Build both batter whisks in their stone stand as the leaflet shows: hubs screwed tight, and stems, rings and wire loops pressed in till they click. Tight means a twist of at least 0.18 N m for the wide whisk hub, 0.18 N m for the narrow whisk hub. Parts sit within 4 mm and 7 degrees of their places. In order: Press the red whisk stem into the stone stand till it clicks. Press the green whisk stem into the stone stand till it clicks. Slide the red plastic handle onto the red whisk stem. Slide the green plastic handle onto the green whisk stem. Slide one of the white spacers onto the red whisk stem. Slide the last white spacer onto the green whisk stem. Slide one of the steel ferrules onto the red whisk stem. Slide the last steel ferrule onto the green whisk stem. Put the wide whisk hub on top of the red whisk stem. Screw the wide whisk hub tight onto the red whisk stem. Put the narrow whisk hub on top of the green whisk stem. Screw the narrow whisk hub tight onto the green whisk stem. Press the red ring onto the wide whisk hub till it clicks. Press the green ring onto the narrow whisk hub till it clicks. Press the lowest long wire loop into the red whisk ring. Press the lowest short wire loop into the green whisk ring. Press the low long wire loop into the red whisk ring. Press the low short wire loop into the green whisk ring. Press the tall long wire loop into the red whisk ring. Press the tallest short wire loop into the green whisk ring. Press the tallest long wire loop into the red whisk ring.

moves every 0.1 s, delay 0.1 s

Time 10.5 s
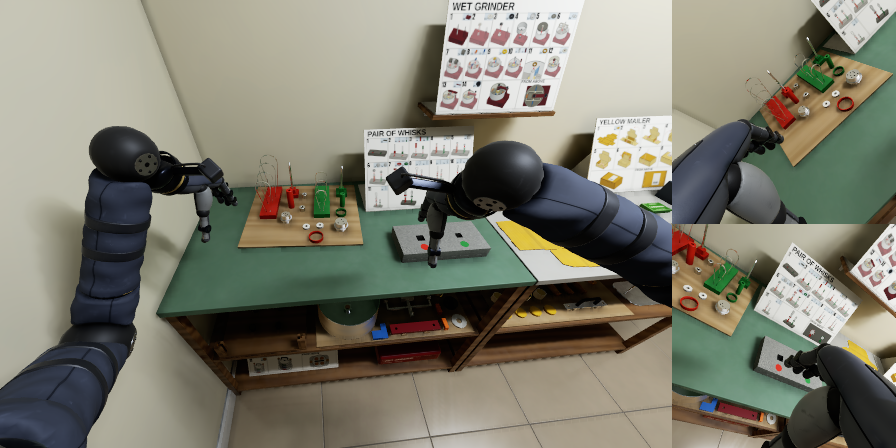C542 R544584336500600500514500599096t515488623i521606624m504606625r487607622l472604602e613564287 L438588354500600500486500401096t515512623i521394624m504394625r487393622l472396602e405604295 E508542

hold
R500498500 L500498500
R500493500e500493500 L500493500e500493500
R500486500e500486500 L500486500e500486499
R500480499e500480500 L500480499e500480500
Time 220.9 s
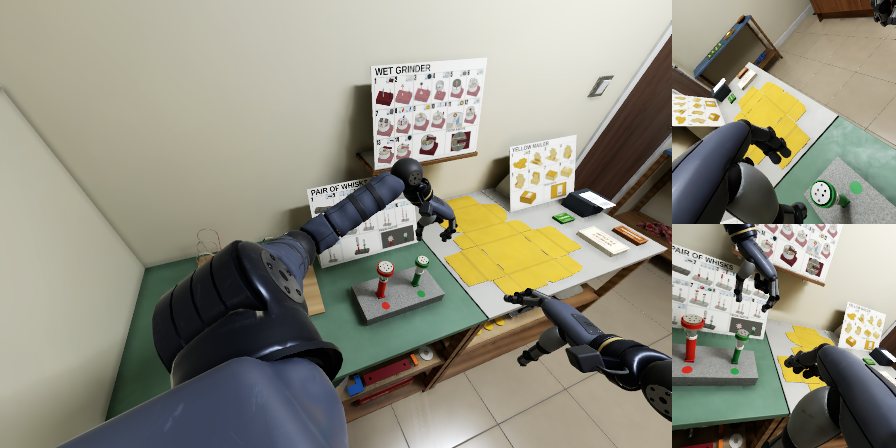C542 R591622311476593528519477595096t515488623i521606624m504606625r487607622l472604602e605590194 L568622378500600500400500494053t515487624i523420626m506420625r490460566l479461559e478605347 E561542

L500486500
hold
L500501500
hold
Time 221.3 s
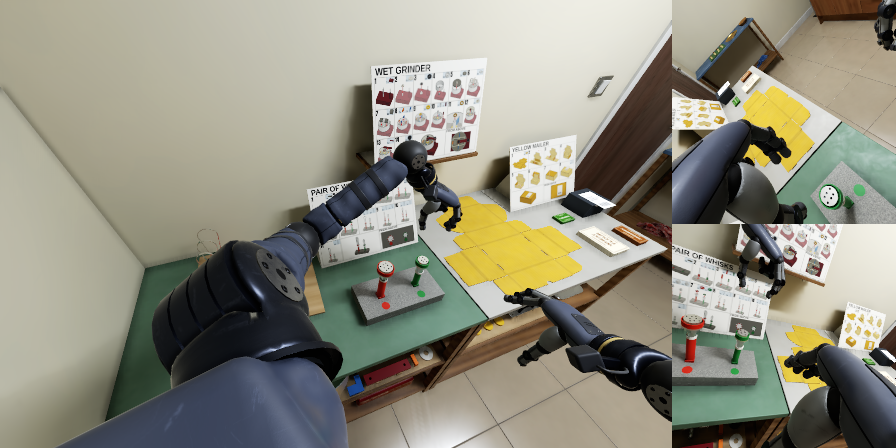C542 R591622311476593528519477595096t515488623i521606624m504606625r487607622l472604602e605590195 L567614378500600500400500494053t515487624i523420626m506420625r490460566l479461559e480602349 E561542

B500500505
B500500518
L499500500 B500500536
R498500502 L498500502 B500500551
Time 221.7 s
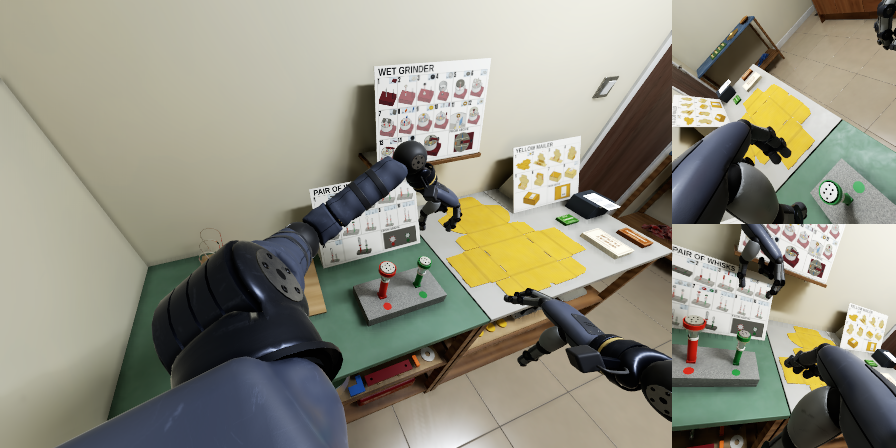C542 R590622311476593528519477595096t515488623i521606624m504606625r487607622l472604602e605590195 L567614378500600500400500494053t515487624i523420626m506420625r490460566l479461559e479602349 E561542

R497500503500499500500 L497500503 B500500559
B500500561
L499500499 B500500556
B500500544
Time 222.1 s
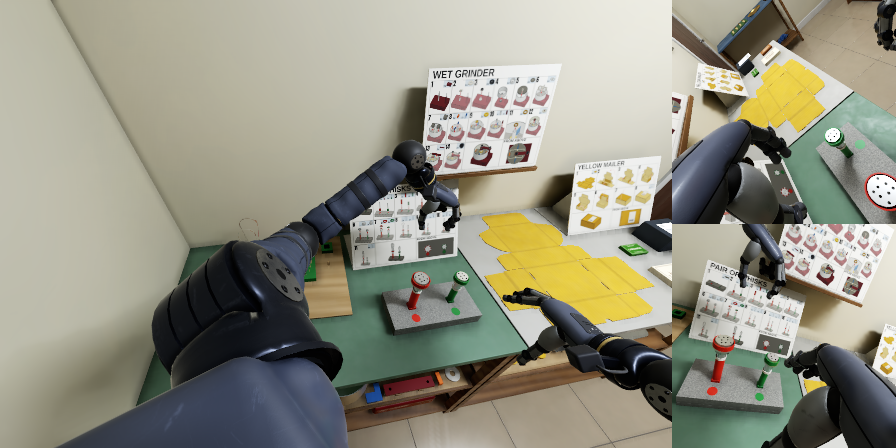C542 R590622311476593527518477596096t515488623i521606624m504606625r487607622l472604602e605590194 L567614378500600500400500494053t515487624i523420626m506420625r490460566l479461559e479601348 E561542

L501499498 B500500527
R502499498 L502499498 B499500510
R502500498 L503500498
hold
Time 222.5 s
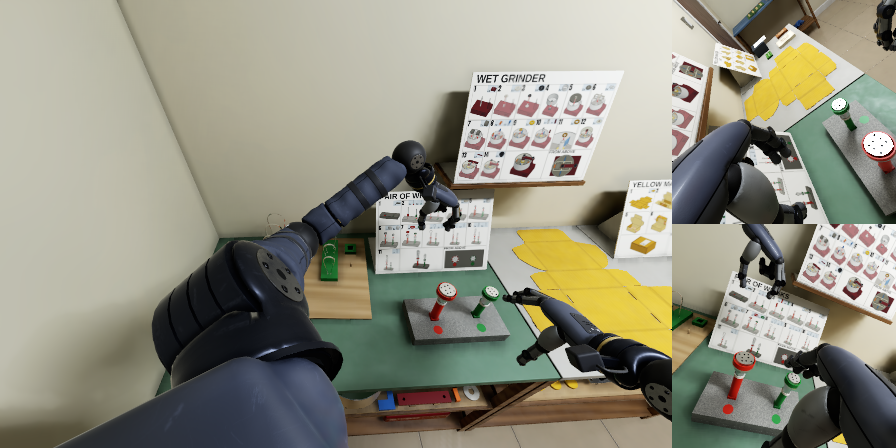C542 R590622311476593527518477596096t515488623i521606624m504606625r487607622l472604602e605590194 L567614378501600500400500494053t515487624i523420626m506420625r490460566l479461559e479602349 E561542

R500500499
hold
hold
R500501500 L500501500
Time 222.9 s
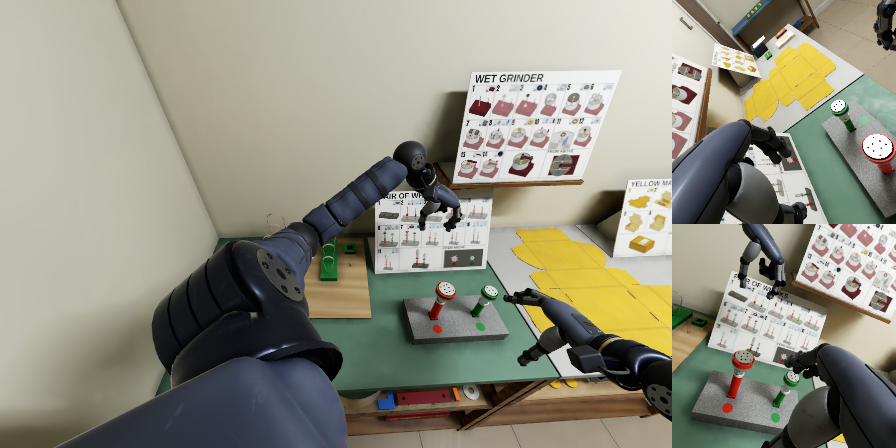C542 R591622311476593528518476595096t515488623i521606624m504606625r487607622l472604602e605590195 L567614378500600500400500494053t515487624i523420626m506420625r490460566l479461559e479602349 E561542

R500506499e500506500 L500505499e500506500
R500513499e500514500 L500513499e500514500
R500520500e500520500 L500521500e500520500
R500525501e499523500 L500526501e499523499
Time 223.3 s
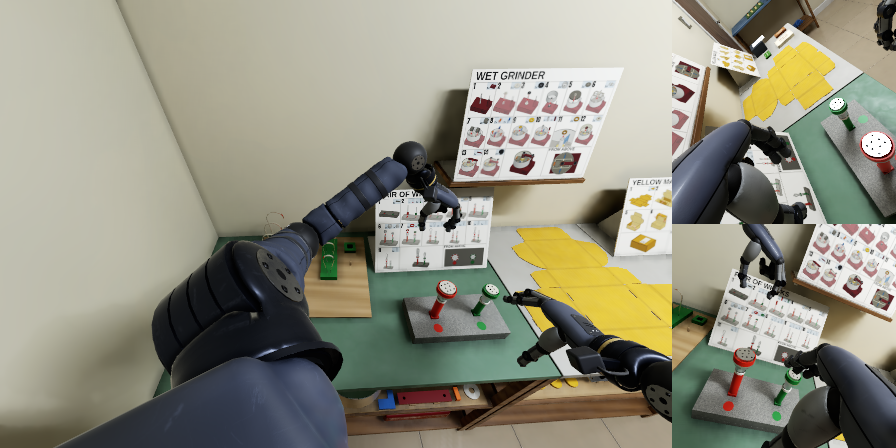C542 R591622311476593528518477595096t515488623i521606624m504606625r487607622l472604602e605591195 L567615377500600500400500494053t515487624i523420626m506420625r490460566l479461559e479602349 E561542

R500526501e499523500 L500526500e499523499
R500523500e500522500 L500522500e500521500
R500521499e500521500 L500521499e500521500
R500520499e500520500 L500520499e500521500
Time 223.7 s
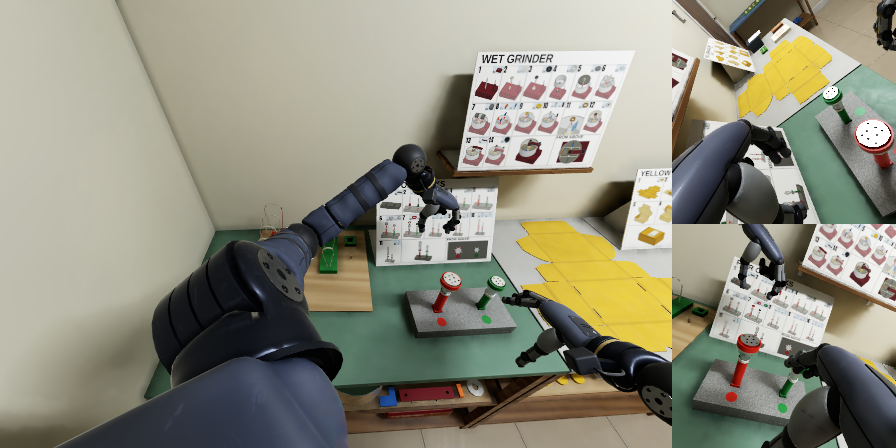C542 R590624311476593528518477595096t515488623i521606624m504606625r487607622l472604602e605591194 L567616377500600500400500494053t515487624i523420626m506420625r490460566l479461559e479602348 E561542

R500519500e500520500 L500519500e500520500
R500515500e501518500 L500514500e501518501
Re501511500 L500507500e502512502
hold
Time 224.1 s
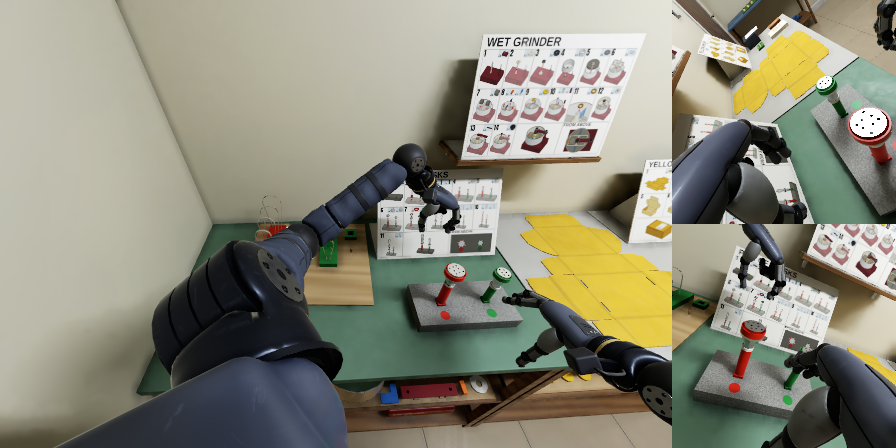C542 R590623311476593528518477595096t515488623i521606624m504606625r487607622l472604602e605591194 L567615377500600500400500494053t515487624i523420626m506420625r490460566l479461559e479602348 E561542

hold
hold
R500501500
hold
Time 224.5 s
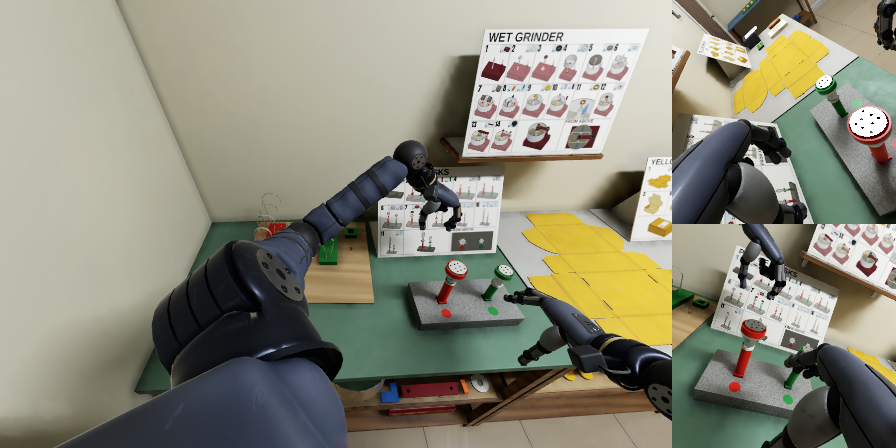C542 R591622311476593528518476595096t515488623i521606624m504606625r487607622l472604602e605590195 L567614378500600500400500494053t515487624i523420626m506420625r490460566l479461559e480602349 E561542

R500501500 Lt500501500i500497500m500503499
Lt500508501i498489501m499516491
Lt500517501i494481500m499532474
Lt500522499i494479498m500532457
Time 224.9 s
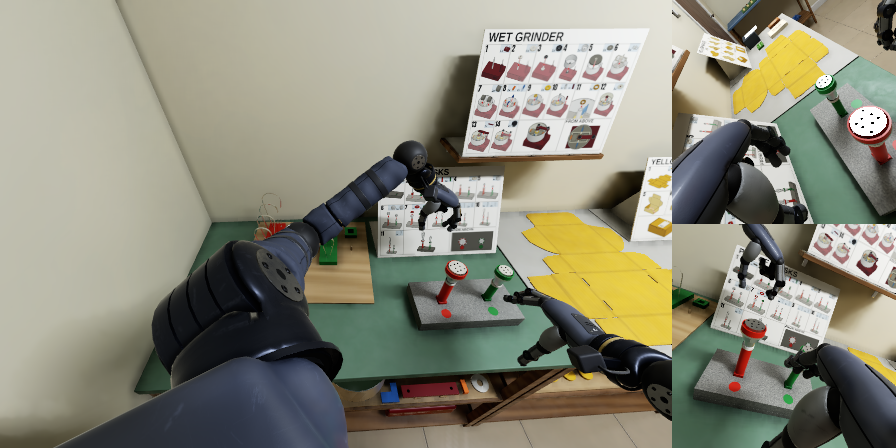C542 R591622311476593528518476595096t515488623i521606624m504606625r487607622l472604602e605590195 L567614378500600500400500494055t515492625i522413626m506430620r490460566l479461559e479602349 E561542

Lt500517498i494486497m502520464
Lm501506476
hold
Lm500500495
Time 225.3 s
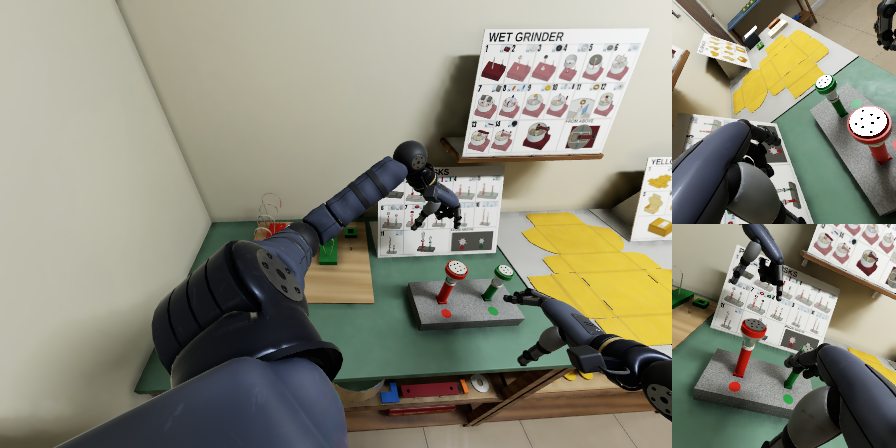C542 R591622311476593528518477595096t515488623i521606624m504606625r487607622l472604602e605590194 L567614377500600500400500494070t515511623i516395624m506457577r490460566l479461559e479602349 E561542

hold
L496498500t500490502i499512502
L486491501501500500500t500484502i499518502
L474485503t500485501i500516501
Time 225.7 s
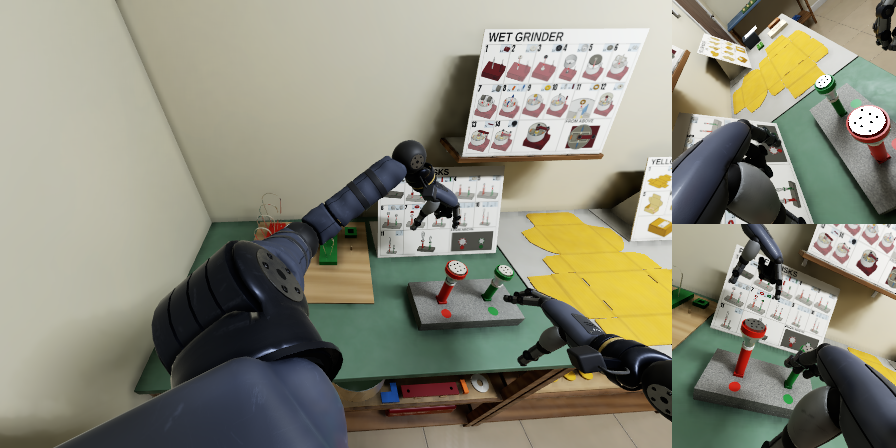C542 R591622311476593528518477595096t515488623i521606624m504606625r487607622l472604602e605590194 L566614377500600500400500494063t515507624i515401625m506457574r490460566l479461559e479602349 E561542

L460486505502501500500t500490500i500504500
L450491505502501500500t500499499i500502500
L446494506502501500500t500501500i500501500
L446496506503501501500t500490500i501514500m500500499r500500499l500500499e459501488
